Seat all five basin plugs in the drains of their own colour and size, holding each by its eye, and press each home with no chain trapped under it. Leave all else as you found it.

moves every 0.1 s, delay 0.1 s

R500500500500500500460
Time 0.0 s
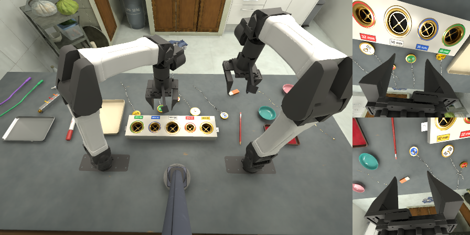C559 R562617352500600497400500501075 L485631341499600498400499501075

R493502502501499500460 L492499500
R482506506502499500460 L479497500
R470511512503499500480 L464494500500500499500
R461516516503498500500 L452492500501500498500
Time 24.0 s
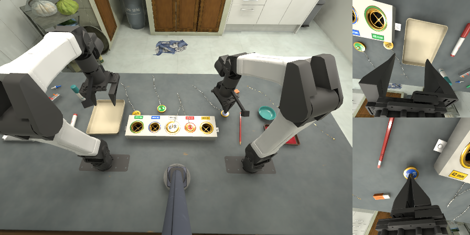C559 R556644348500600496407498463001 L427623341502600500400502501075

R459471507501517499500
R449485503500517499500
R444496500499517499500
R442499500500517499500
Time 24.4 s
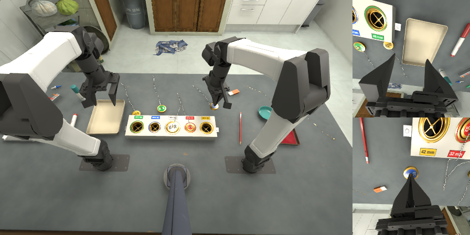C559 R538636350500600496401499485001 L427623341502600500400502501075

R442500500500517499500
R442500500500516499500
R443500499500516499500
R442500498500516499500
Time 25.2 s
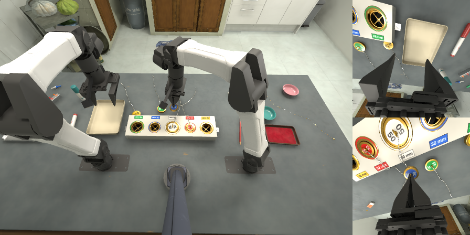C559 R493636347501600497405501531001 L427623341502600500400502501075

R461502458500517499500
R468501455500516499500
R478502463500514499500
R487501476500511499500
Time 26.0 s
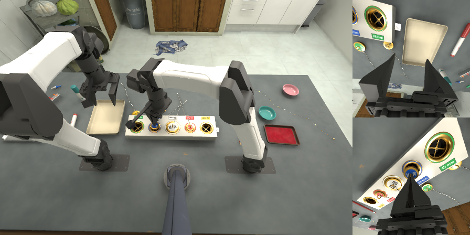C559 R478638328503600497417504555001 L427623341502600500400502501075

hold
R499498500500501501500
R498500500
R498503500
R499507502
R500510500
R501513499499500499500
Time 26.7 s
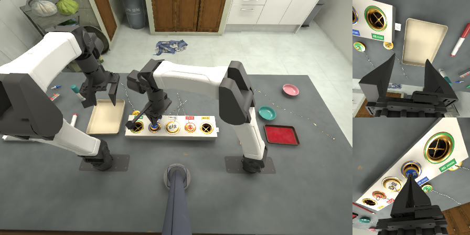C559 R478640329502600497417503555001 L427623341502600500400502501075

R506520499498500495500
R511526497498500492500
R512527497497500491500
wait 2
R509519498498500494500
R505512498499500496500
R503507498499500498500
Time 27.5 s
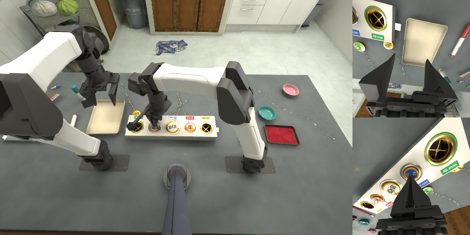C559 R478642328502600497417503555001 L427623341502600500400502501075

R502503500499501499518
R501502499
R501502499500500499500
hold
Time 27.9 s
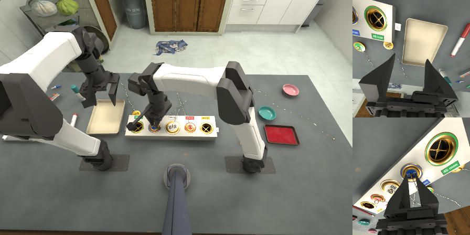C559 R478643328503600497417504555019 L427623341502600500400502501075

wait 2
R500488499500499500500
R503476499500498501540 L502500500500500500460
R518472500500498501540 L512503504500497500460
R535476498500498501540 L524507508500495500460
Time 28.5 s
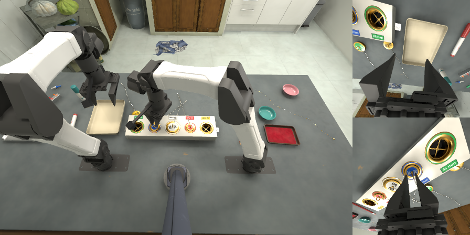C559 R479637328502600497416504554030 L428623341502600500400502501053

R547483498500498501534 L537511511499494500480
R552489498500498501500 L545512513500494500500
R554492496500498501500 L548512515500493500500
R555493496500498501500 L549512516500493500500
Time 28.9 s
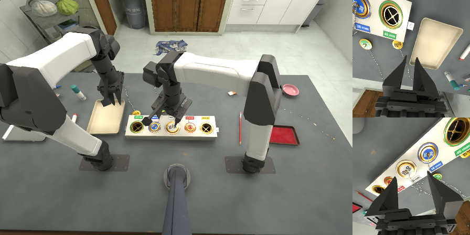C559 R498631328501600497415503552075 L443628345503600500400503492023

R556494497499498501500 L549512516500494501500
R556495498499497501500 L549513515500494501500
R556495498 L550514514499494500500
R556495498500498501500 L550517514499493500500
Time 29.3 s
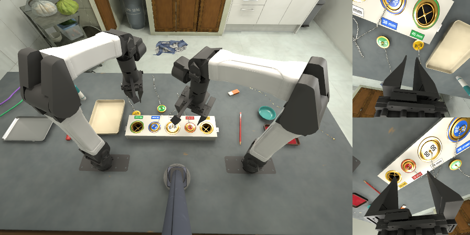C559 R520629328501600497413502549075 L462632351502600500401502483023

R555494498500498502500 L547523513500494500500
R555494498499497501500 L541528510500494500500
R555494497499497501500 L527526506499495501500
R555494497 L513520503500496501500
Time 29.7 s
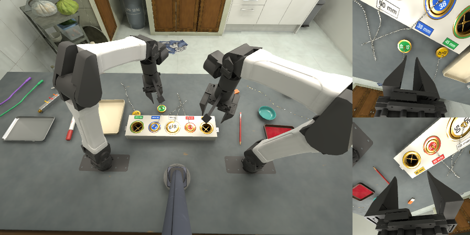C559 R542627329499600497412501547075 L479642356502600499403502475023

R556493496499498501500 L505511501500497500500
R556492496499497501500
R555493495499497502500
R552494495
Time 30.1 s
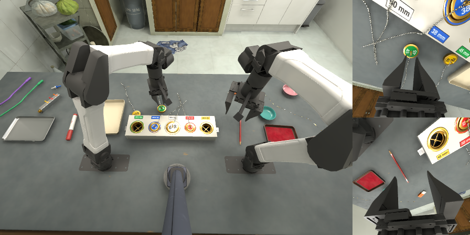C559 R564624329499600497410500545075 L481645357502600500404502471023

R542495495499498502500
R530495496
R517497498500498501500
hold
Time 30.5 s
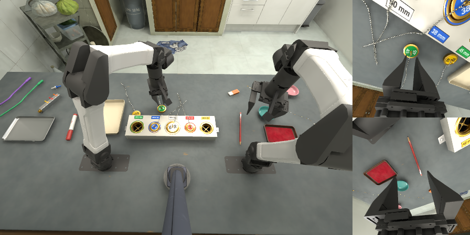C559 R580623327498600496410500543075 L481645357502600500404502471023

R501499500
hold
L500503499
L501510499
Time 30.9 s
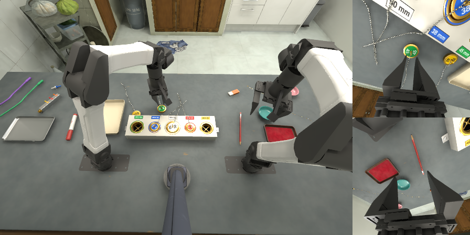C559 R580623327498600496409499542075 L481645357502600500404502471023

L502518499
L500519499
L500515499
hold
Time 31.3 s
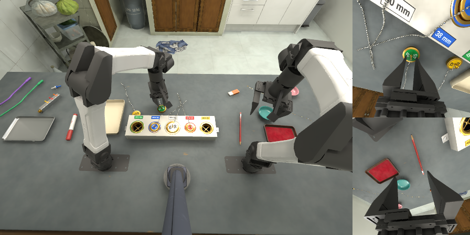C559 R580623327498600496409499542075 L482651357502600499404502471023

L500504499
hold
L500503499499500500477
L500502499
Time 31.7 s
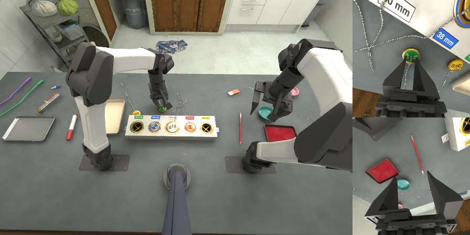C559 R580623327498600496409499542075 L481652357502600499404502471021

hold
hold
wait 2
L501489500500504500500
L500476499500508500500
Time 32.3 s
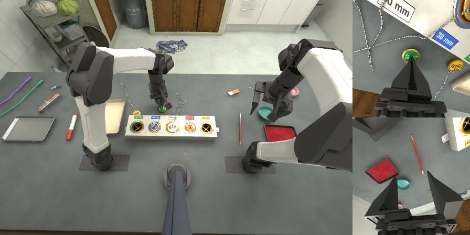C559 R580623327498600496409499542075 L481651356502600499404502473002

L494464495501510500500
L485461489501510499500
L474469480501510499500
L467484471501511499500
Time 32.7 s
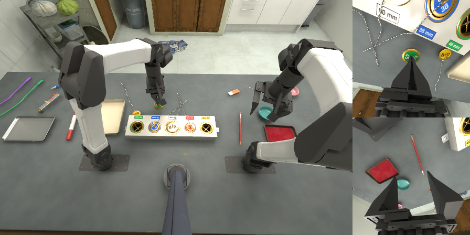C559 R580623327498600496409499542075 L476638352502600499401502486002

L464496463500510500500
L466501458500510500500
L470502456501510500500
L472502458501510500500
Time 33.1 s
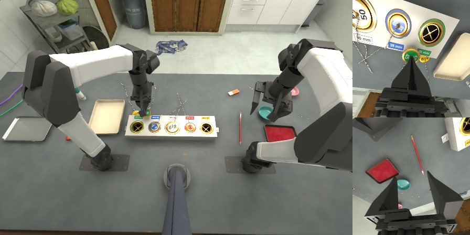C559 R580623327498600496409499542075 L463638336502600499400502500002

L480501467500508500500
L487501478500507499500
L494500489
hold
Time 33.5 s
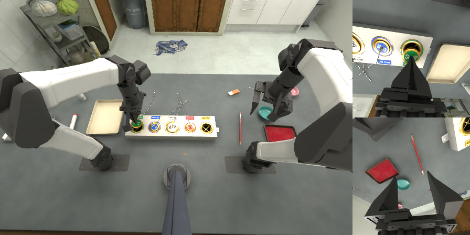C559 R580623327498600496409499542075 L457638327502600500400502509002

L500499499500501500500
hold
L500499499
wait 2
L501502499
L501505498
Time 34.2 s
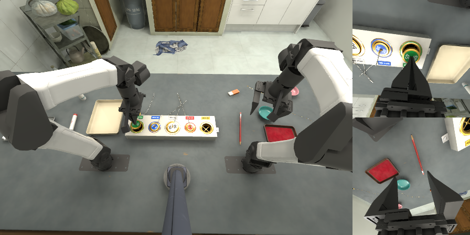C559 R580623327498600496409499542075 L457639327502600500400502510002

L500509498
L500511498
L500512499
L499513499499500501500
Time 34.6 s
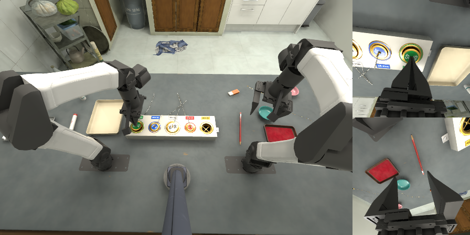C559 R580623327498600496409499542075 L457643327502600500400502510002

L497514497498500503500
L494517496497500504500
L493517495
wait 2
L497511496498501503500
L499506498499500501518
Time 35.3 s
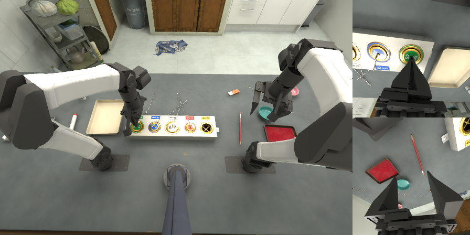C559 R580623327498600496409499542075 L457644327502600500401502510002

L499505499
hold
L498505499
hold
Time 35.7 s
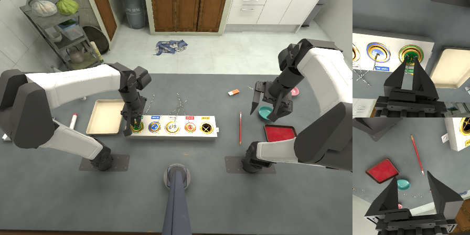C559 R580623327498600496409499542075 L456644326502600499400502509020

hold
hold
L501491502501493500503
L501481504501485500500
L499477513501481499500
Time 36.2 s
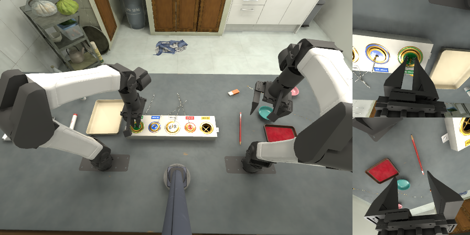C559 R580623327498600496409499542075 L456642326501600498400501504023

L496480524501480499500
L492490532501480500500
L490501537500480500500
L490511537499480500500
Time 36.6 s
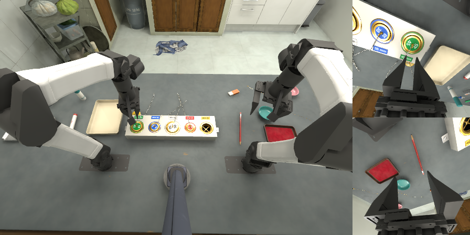C559 R580623327498600496409499542075 L454636336502600500403502477023

L491516535500481500500
L495517524500483500500
L498515513500486500500
L499510505500492500500
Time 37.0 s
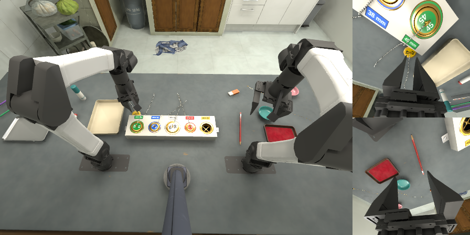C559 R580623327498600496409499542075 L451642347502600500411502454023

hold
hold
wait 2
L497512501499500500500
L496521502499501500500
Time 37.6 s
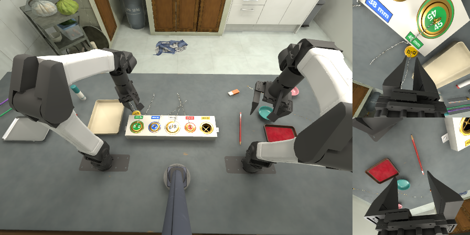C559 R580623327498600496409499542075 L451644348502600501413502450023

L496522501
L498515500500501500500
L499508500
hold
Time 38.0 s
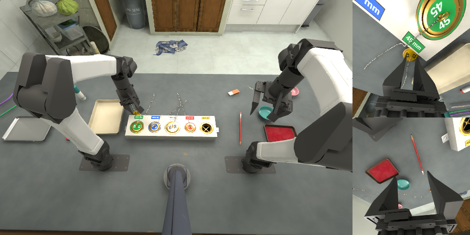C559 R580623327498600496409499542075 L450651349502600501413502451023

hold
L500502499499500500477
hold
hold
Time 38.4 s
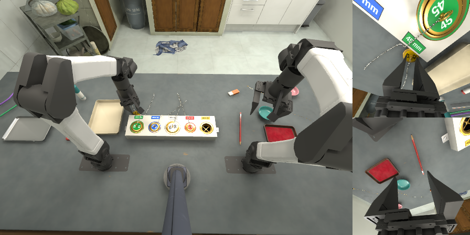C559 R580623327498600496409499542075 L450651349502600500413502452005

hold
hold
hold
L500488502
L502475505
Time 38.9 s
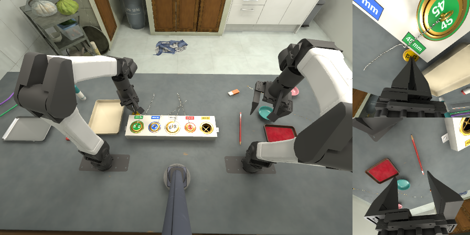C559 R580623327498600496409499542075 L450650349502600500413502451001

L514464507
L526461507
L543472503
L553488499
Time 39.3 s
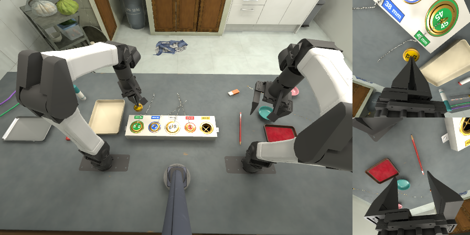C559 R580623327498600496409499542075 L460637351502600501413502451001

L558499497
L558501498499500501500
L560500498
L561499496
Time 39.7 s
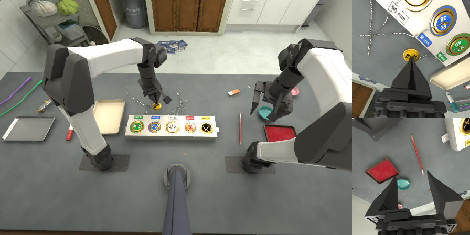C559 R580623327498600496409499542075 L483637351502600500413501451001

L562498496499501500500
L561498495
L559500493
L557502488
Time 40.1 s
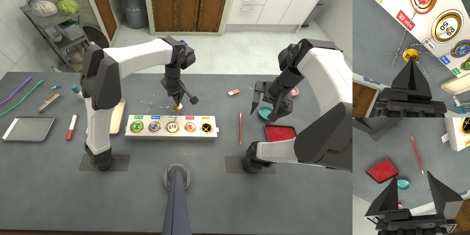C559 R580623327498600496409499542075 L507637349502600499412501452001

L553503478
L546503467499500500500
L538503456
L532503452
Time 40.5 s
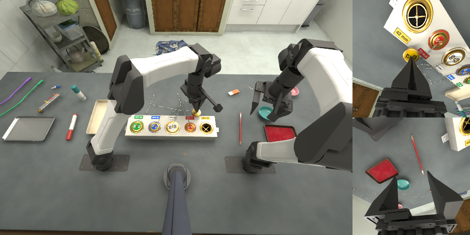C559 R580623327498600496409499542075 L526638338502600499412501452001

L523501461
L514500476499500500500
L508499488
hold
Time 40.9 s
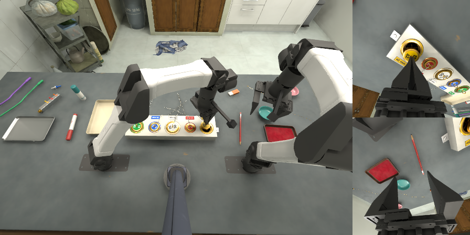C559 R580623327498600496409499542075 L533639327502600498412500452001

L502499498500500500500
hold
L501499500
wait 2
L501500498
L501501496
L501505496
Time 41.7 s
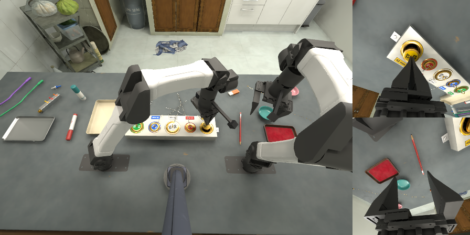C559 R580623327498600496409499542075 L533639326502600498412501452001

L500508497
L499511498
L498518498499500502500
L493530496498500507500
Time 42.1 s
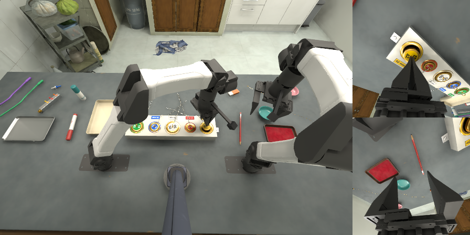C559 R580623327498600496409499542075 L533640326503600499412502452001

L489541495497500511500
L487541497497500512500
L486540498
hold
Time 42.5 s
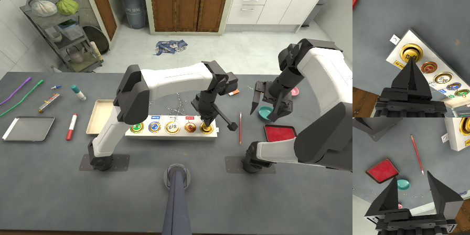C559 R580623327498600496409499542075 L533641326503600498412502452001

hold
L488532498498500510500
L489524500499500508500
L493513500500500506500
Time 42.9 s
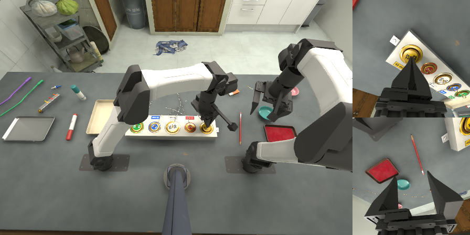C559 R580623327498600496409499542075 L534641325503600497412502452001

L496503501500500504500
L498495503501500503500
L501492501501500501500
L500498503
hold
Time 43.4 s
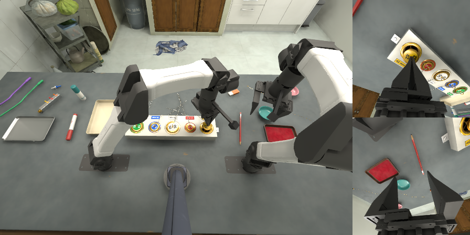C559 R580623327498600496409499542075 L534637326504600498413502452001

hold
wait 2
L500507501
L500510500
L499515500
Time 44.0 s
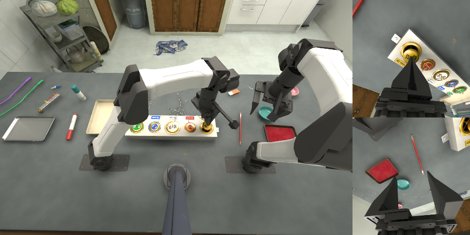C559 R580623327498600496409499542075 L534637325504600498412502452001

L498517501
L498516501500500502500
L496517499500500503500
L491528500499500507500
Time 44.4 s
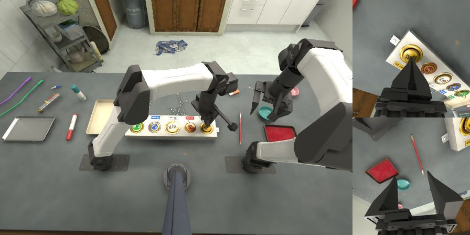C559 R580623327498600496409499542075 L534641325504600497412502452001

L486538499499500512500
L485539500499500513500
L485539501
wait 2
L489529501499500509500
L493520502500500506500
L496515501500500504500
L497511502501500503518
L497510501
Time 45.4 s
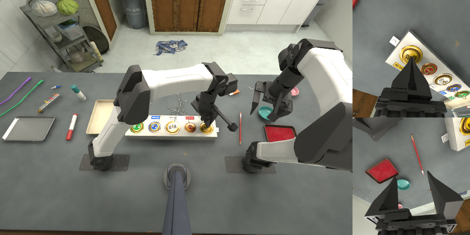C559 R580623327498600496409499542075 L534641325504600497412502452003

hold
L498510500
hold
hold
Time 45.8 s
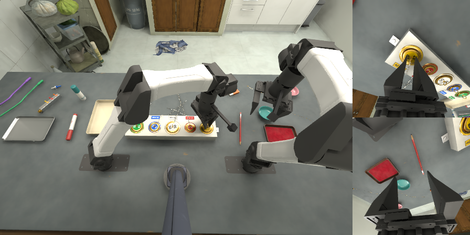C559 R580623327498600496409499542075 L534643325502600497412500452019

hold
L498493501500503501500
L496482502501505501540
L488473506501507500540
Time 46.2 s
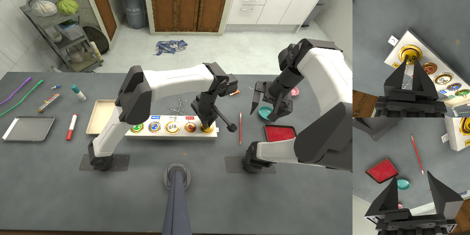C559 R580623327498600496409499542075 L533639326501600497411500455028

L477473511501507500540
L465475517501506499525
L460478519501506499500
L456480518500507499500
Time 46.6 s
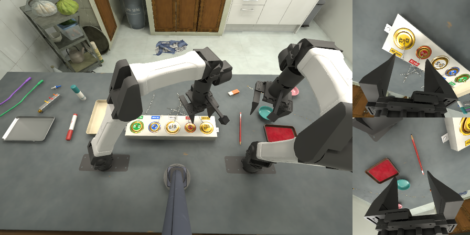C559 R580623327498600496409499542075 L521630331501600498407501463075

L459482516500507499500
L466485513500506500500
L477489510500505500500
L487494506
